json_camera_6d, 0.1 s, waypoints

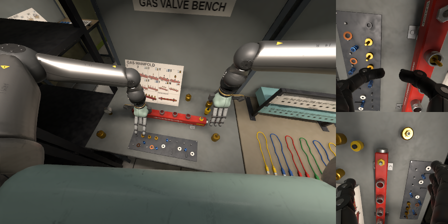R 242 -4 611, 0 54 84, -3 84 -54, 126, tips 0 -75 145, 23 74 147, 0 74 147, -23 74 147. L -139 41 703, 1 53 85, 18 -83 52, 22, tips 0 20 129, 23 -101 131, 0 -19 131, -23 -100 131. Base. Head 2 57. Camera 749, 0 -54 -84
{"right": {"position": [0.242, -0.004, 0.611], "rotation": [1.000, 0.024, -0.012, -0.027, 0.840, -0.542], "gripper": 0.126, "thumb": [0.000, -0.075, 0.145], "index": [0.023, 0.074, 0.147], "middle": [0.000, 0.074, 0.147], "ring": [-0.023, 0.074, 0.147]}, "left": {"position": [-0.139, 0.041, 0.703], "rotation": [-0.984, -0.145, 0.102, 0.177, -0.833, 0.525], "gripper": 0.022, "thumb": [0.000, 0.020, 0.129], "index": [0.023, -0.101, 0.131], "middle": [0.000, -0.019, 0.131], "ring": [-0.023, -0.100, 0.131]}, "base": [0.000, 0.000, 0.000], "head": [0.043, 0.995]}

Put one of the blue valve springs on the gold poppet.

{"right": {"position": [0.241, -0.005, 0.611], "rotation": [0.999, 0.032, -0.013, -0.034, 0.837, -0.546], "gripper": 0.126, "thumb": [0.000, -0.075, 0.145], "index": [0.023, 0.074, 0.147], "middle": [0.000, 0.074, 0.147], "ring": [-0.023, 0.074, 0.147]}, "left": {"position": [-0.149, 0.155, 0.701], "rotation": [-0.984, -0.142, 0.105, 0.176, -0.828, 0.533], "gripper": 0.023, "thumb": [0.000, 0.020, 0.129], "index": [0.023, -0.102, 0.130], "middle": [0.000, -0.018, 0.131], "ring": [-0.023, -0.103, 0.129]}, "base": [0.000, 0.000, 0.000], "head": [0.044, 0.990]}
